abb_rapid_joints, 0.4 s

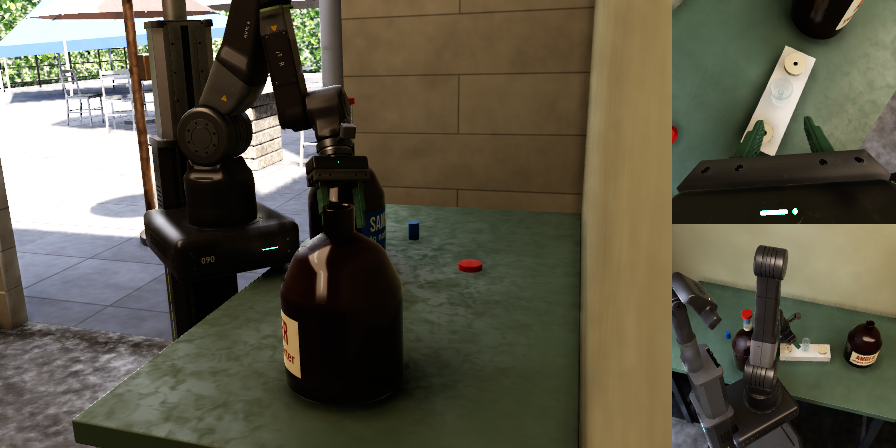R joints -44 29 141 -99 24 -35, 325 148 877, 44 -13 -89, -10 -99 10, 56. Torso joints 446. Camera 1381 -406 1204, -86 44 -27, 46 89 -4
MoveAbsJ [-44.5,28.7,140.9,-98.6,24.2,-34.9], vmax, fine, tool0;
g_MoveTo 56.1;
Set_torso [445.6];

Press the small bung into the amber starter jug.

MoveAbsJ [-41.7,35.0,138.9,-123.7,16.6,-16.0], vmax, fine, tool0;
